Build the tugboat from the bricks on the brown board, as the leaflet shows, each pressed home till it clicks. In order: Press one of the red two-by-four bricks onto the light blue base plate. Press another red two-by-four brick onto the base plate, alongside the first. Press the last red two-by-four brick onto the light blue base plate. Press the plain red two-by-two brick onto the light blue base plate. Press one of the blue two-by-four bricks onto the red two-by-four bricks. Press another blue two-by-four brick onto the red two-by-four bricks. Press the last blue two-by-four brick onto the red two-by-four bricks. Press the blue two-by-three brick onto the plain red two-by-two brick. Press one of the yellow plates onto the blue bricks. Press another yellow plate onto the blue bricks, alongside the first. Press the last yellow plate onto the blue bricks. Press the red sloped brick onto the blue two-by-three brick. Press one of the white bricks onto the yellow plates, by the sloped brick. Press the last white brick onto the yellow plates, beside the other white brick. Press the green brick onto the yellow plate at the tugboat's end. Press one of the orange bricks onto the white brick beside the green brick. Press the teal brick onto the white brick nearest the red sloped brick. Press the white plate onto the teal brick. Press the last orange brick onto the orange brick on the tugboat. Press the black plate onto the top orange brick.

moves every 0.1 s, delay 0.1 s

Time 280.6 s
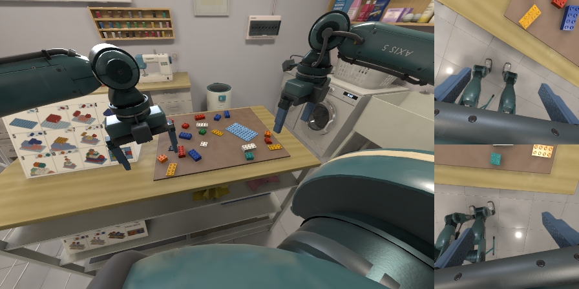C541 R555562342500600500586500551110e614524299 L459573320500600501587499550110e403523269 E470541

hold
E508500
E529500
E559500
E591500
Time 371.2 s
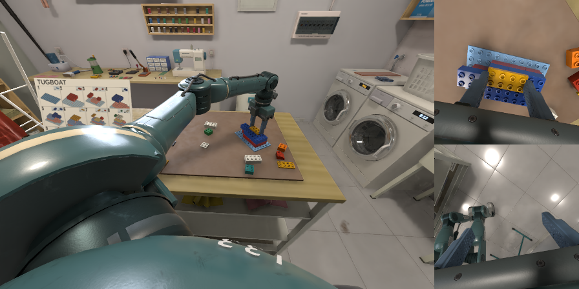C541 R620562207500600500571500429110e593524139 L549602394501600501546501411057e486544352 E545541

L500509500
L500502500
L500501500
hold
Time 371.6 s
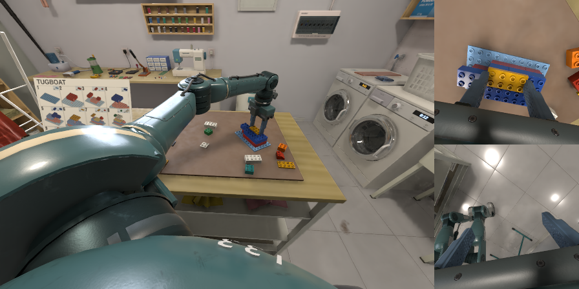C541 R620562207500600500571500429110e593524139 L548601393500600501546501411057e485544351 E545541

hold
L500501500499501500510
L500501500499500500508
hold
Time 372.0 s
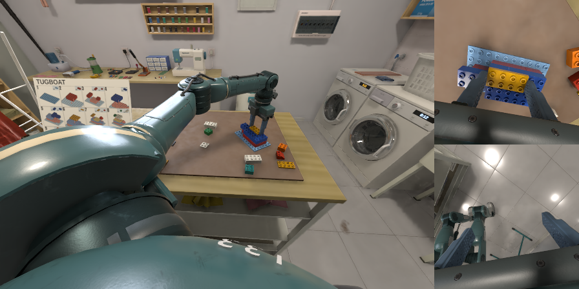C541 R620562206500600500571500429110e593524139 L548601393500600500546500411064e485544351 E545541

hold
L498494498500502500500
L495483497500503500500
L483480493500505500500
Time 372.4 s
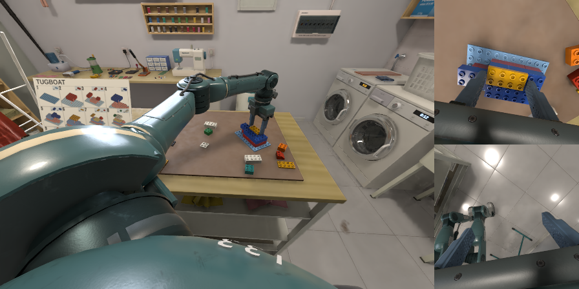C541 R620562206500600500571500429110e592524139 L547598392500600500544500410064e483543352 E545541

L466490486500508501500e454492508
L454500481500510500497e441494507
L451504479499510500500
L450505477499511500500
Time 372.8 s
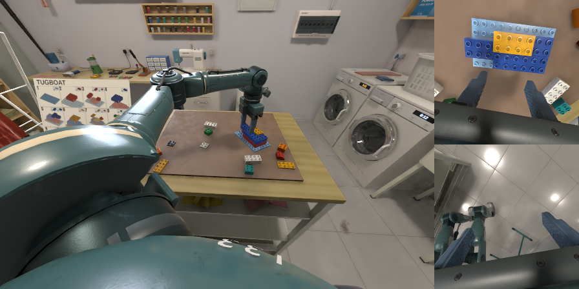C541 R620562206500600500571500429110e593524139 L530597385500600501532501405061e461541355 E545541

L451504478499511500500
L450504478499510500500
L451505478499510500500
L451505478499511501500
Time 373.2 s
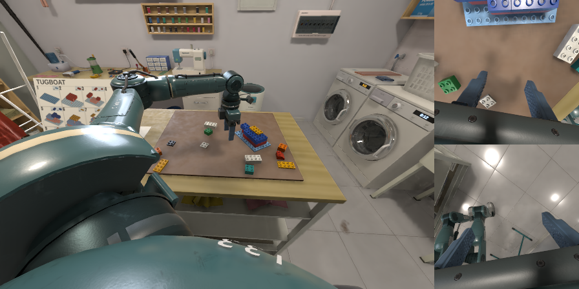C541 R620562206500600500571500429110e593524139 L509598376501600501517500401061e437542350 E545541

L451505479499511501500
L450505479499510500500
L451504478499510500500
L451504478500510500500
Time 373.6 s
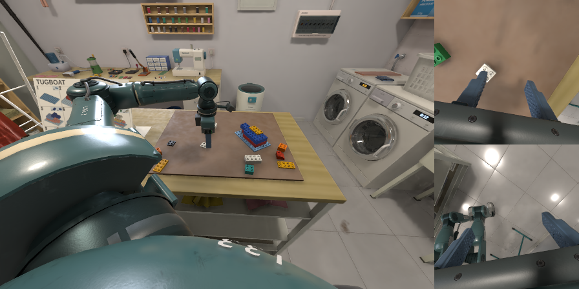C541 R620562206500600500571500429110e593524139 L488600367500600500501500400061e417543340 E545541

L452505479500511500500
L452505479499511500500
Re500499500 L452504478499510500500e465503456
L451504478499510500500
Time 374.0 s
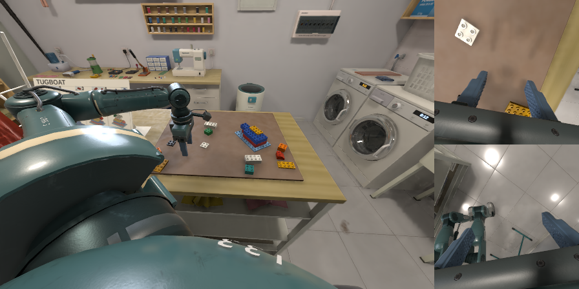C541 R620562206500600500571500429110e592524139 L466602358500600500485500401061e400544322 E545541

L452504479500510500500
L457504481500509501500
L466503485500507500500
L478502490499504500500e491501475
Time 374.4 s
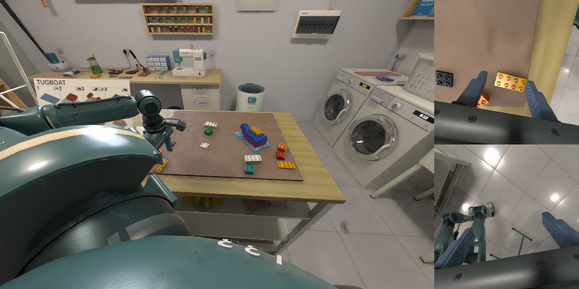C541 R620563207500600500571500429110e593524139 L448604351500600501472501404061e390544303 E545541

L490501495e497502490
Le500502499
hold
hold
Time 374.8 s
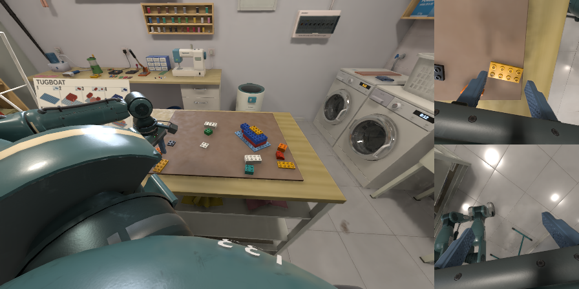C541 R620562206500600500571500429110e592524139 L445604349500600500471500404061e389544300 E545541

L499509502500501500500
L498518503500502500500
L498520502
L499516500
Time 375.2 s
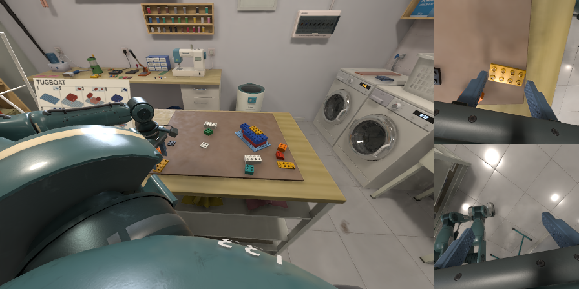C541 R620562206500600500571500429110e592524139 L445610350500600500469500405061e389544301 E545541

L500510500
L500506500
hold
hold
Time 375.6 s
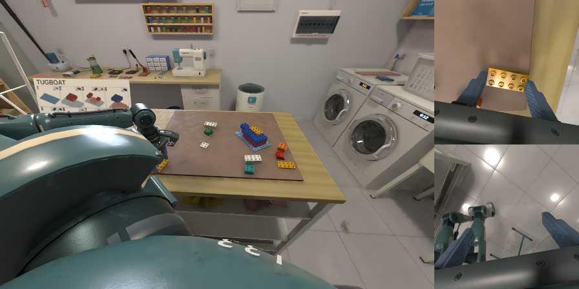C541 R620562206500600500571500429110e592524139 L445613350500600500469500405062e389543302 E545541

L500500500500500500460
L500500500500500500460
L500500500500500500460
L500501500500500500490
L500500500500500500490
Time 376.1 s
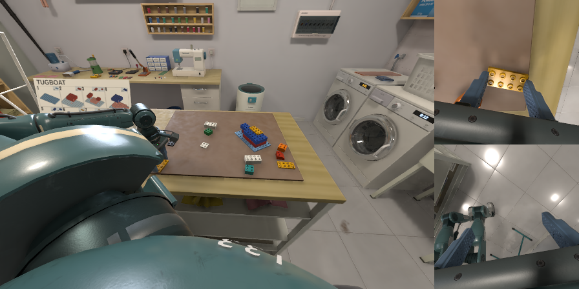C541 R620562206500600500571500429110e592524139 L445613350500600500469500405056e389543301 E545541

L500500500500500500490
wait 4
L504487502500498500500
L510476505500496500500e502503507
L526478511500492500500e510504526
L542487518500490500500e520503545
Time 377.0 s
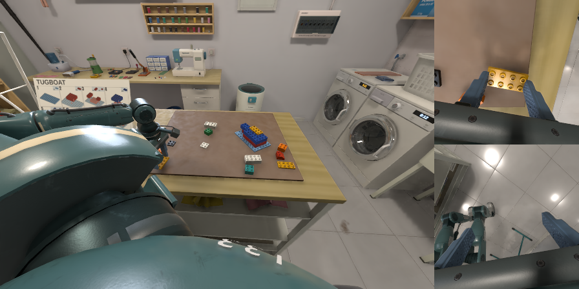C541 R620562207500600500571500429110e593524139 L448607352500600500474500404056e391544306 E545541

L550492522500489501500e528501554
L552494522500488500500
L552494521500488500500
L551494521501488500500
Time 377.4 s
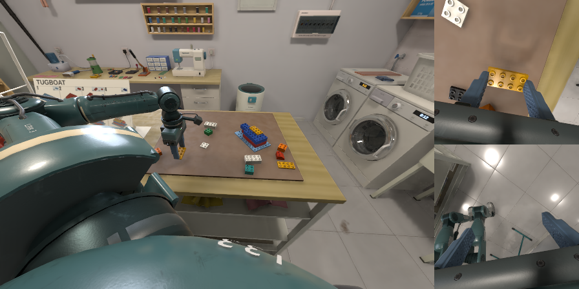C541 R620563206500600500571500429110e592524139 L470603360500600500490500400056e405544329 E545541

L551493522501488500500
L551493522501488500500
L551493522500488500500
L551494522500488500500
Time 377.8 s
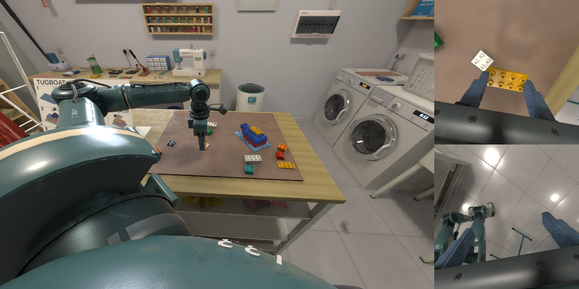C541 R620562206500600500571500429110e592524139 L492600369500600500508500400056e424543344 E545541

L551494522501488500500e550495523
L551493522501489499500e551493519
L551493522501489499500
L551493522501488500500
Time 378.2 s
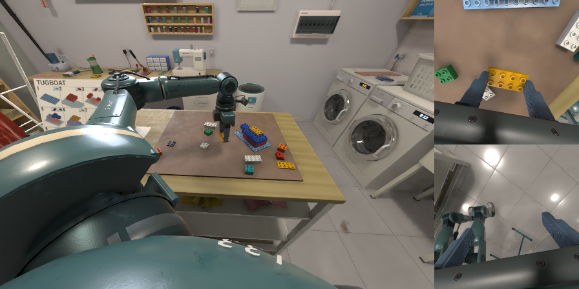C541 R620562207500600500571500429110e593524139 L514597378500600499526499403056e446541353 E545541

L551493522501488500500
L549495521501489500500
L538502517501491500500
L525509511501494499500
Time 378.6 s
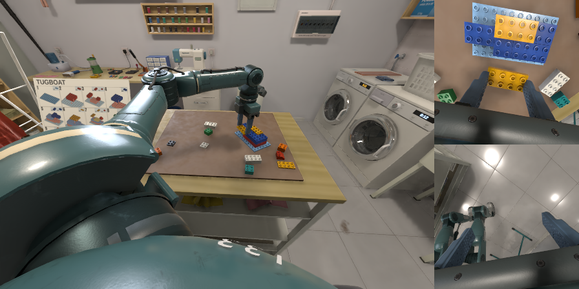C541 R620562206500600500571500429110e592524139 L536595387499600499542500409056e470541354 E545541

L512508506501497499500
hold
hold
hold
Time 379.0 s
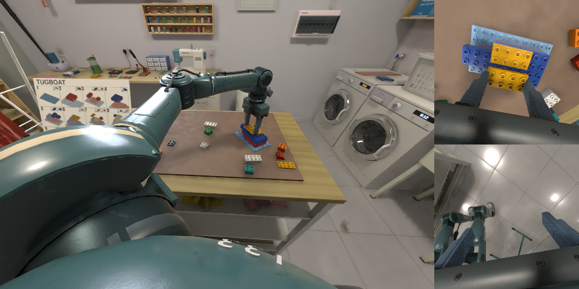C541 R620562206500600500571500429110e592524139 L540597389500600500546500411056e473542354 E545541

L500503501
L501507501
L501507501
L501506501
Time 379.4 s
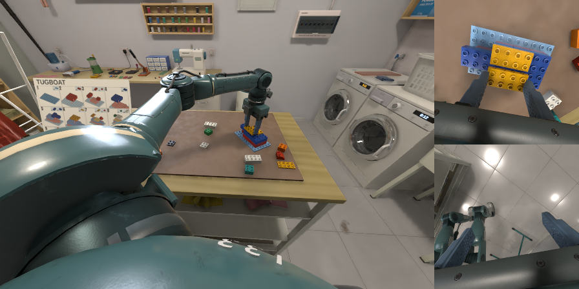C541 R620562206500600500571500429110e592524139 L541599389500600500545500411056e474543354 E545541

L500505500
L500505500
hold
hold
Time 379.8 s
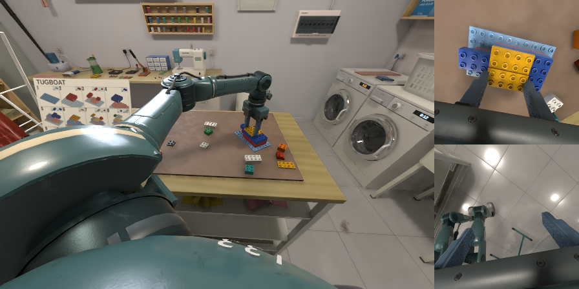C541 R620562207500600500571500429110e593524139 L541601389500600500545500411056e474544354 E545541

hold
L500507501e500499500
L500512500
L500516501
L499519501
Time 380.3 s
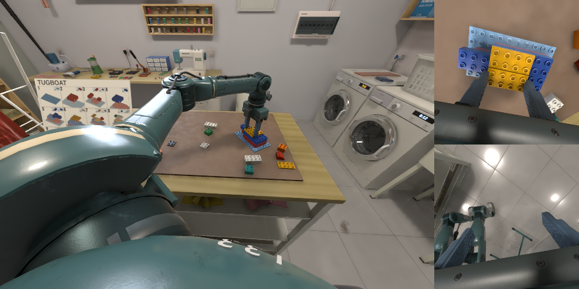C541 R620563207500600500571500429110e593524139 L541602390501600501545500411057e474544354 E545541

L499517500
L499516500
L500509500
L500503500
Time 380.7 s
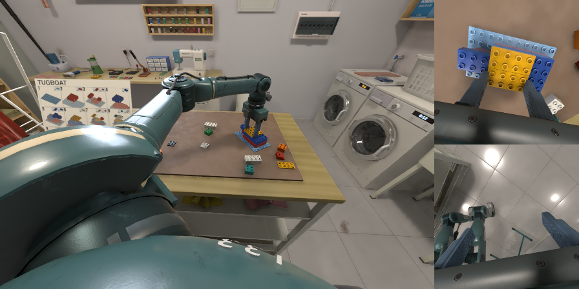C541 R620563207500600500571500429110e593524139 L541602390501600501545500411057e474544354 E545541

L500501500
hold
hold
L500501500500500500510
L500501500500500500508
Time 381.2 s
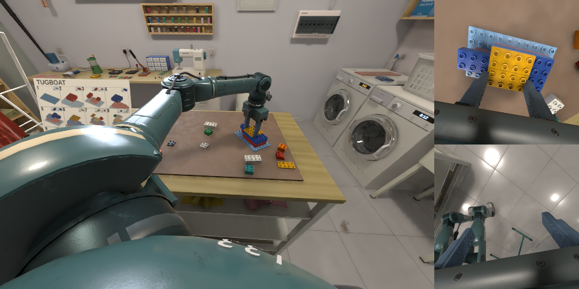C541 R620562206500600500571500429110e593524139 L541602389501600500546500411057e474543354 E545541

L500501500
hold
L501494499500497500500
L503483496500493500500
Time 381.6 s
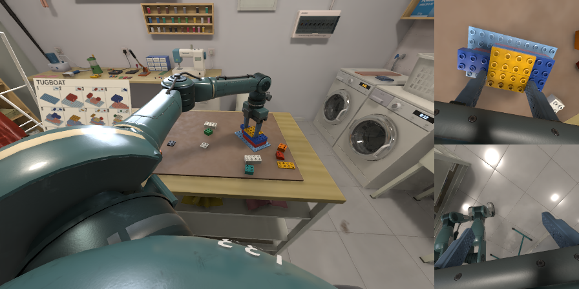C541 R620562206500600500571500429110e592524139 L541602389500600500546500411064e474543354 E545541

L508481489500489500500
L515489481500485500500
L519498475500482500497
L521502473500481500500e510498498
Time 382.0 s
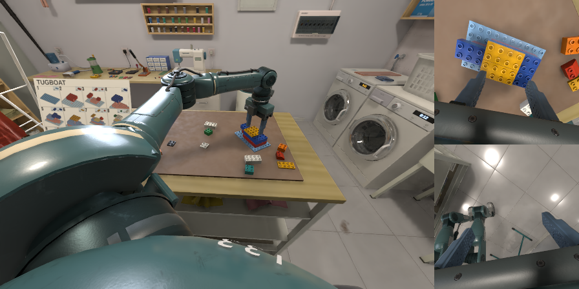C541 R620562206500600500571500429110e593524139 L545596383501600501562500421064e476541354 E545541

L521504472500482500500e513497498
L521504472500482500500
L521504472500482500500
L521504473500482500500
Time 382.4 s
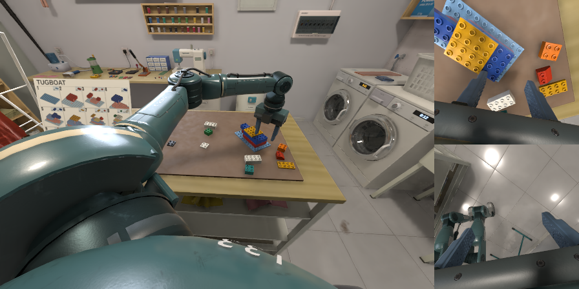C541 R620563206500600500571500429110e592524139 L554598371500600501581500441061e481541352 E545541

L521504473500481500500
L521504472500481500500
L521504472500482500500
L521504473500482500500e519499493
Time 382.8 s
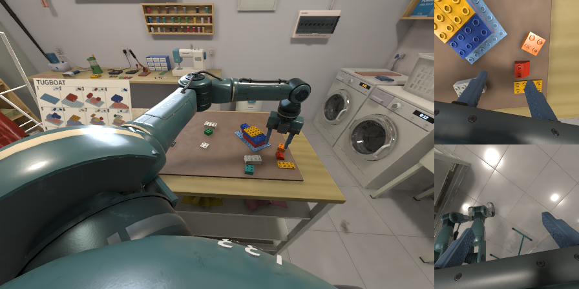C541 R620563206500600500571500429110e592524139 L563599359500600501594500465061e489542350 E545541

L519507476500483500500e518499493
L514512482500485500500
L508513489500490500500
L503508496
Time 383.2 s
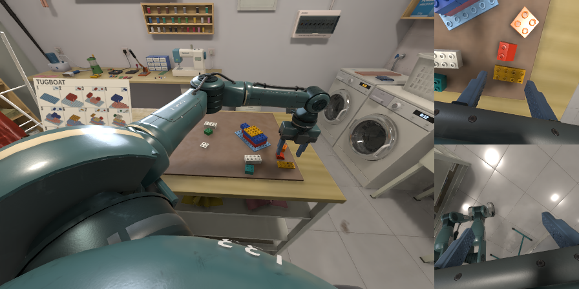C541 R620562207500600500571500429110e592524139 L570603349500600500599500488061e495543348 E545541

hold
L500500500
hold
L500504499
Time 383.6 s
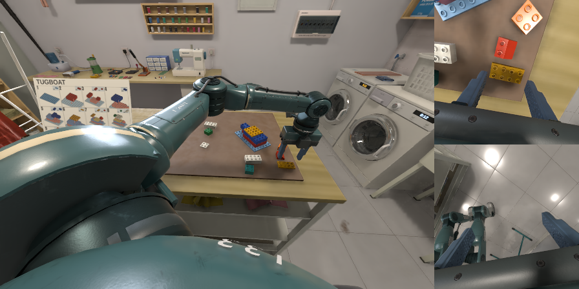C541 R620562206500600500571500429110e593524139 L570604349500600500599500490061e495543348 E545541

L500512498
L500518497
L500518498
L500514500
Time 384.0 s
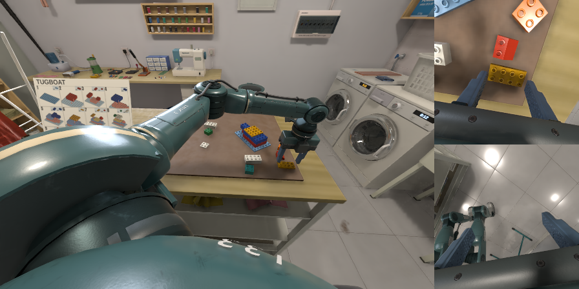C541 R620562206500600500571500429110e592524139 L570610348500600500599500489061e496546347 E545541

L500508500
L500503500
L500501500
L500501500500500500460
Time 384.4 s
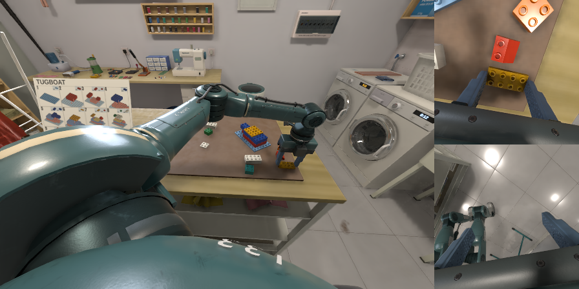C541 R620562206500600500571500429110e593524139 L570612348500600500599500489061e496547347 E545541

L500500500500500500460
L500500500500500500460
L500500500500500500490
L500500500500500500490
L500500500500500500490
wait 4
L500488500500498500500
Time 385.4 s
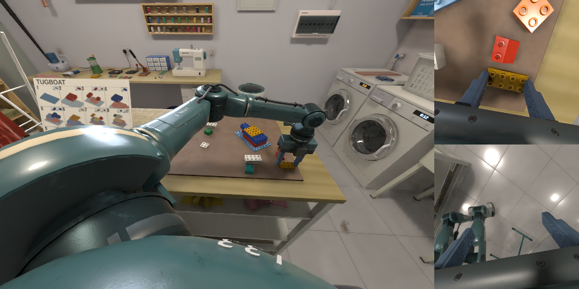C541 R620562206500600500571500429110e593524139 L570612348500600500599500489056e496548347 E545541

L500476501500495500500
L497466506500490500500
L491463513500486500500e490479504
L484471525500484500500
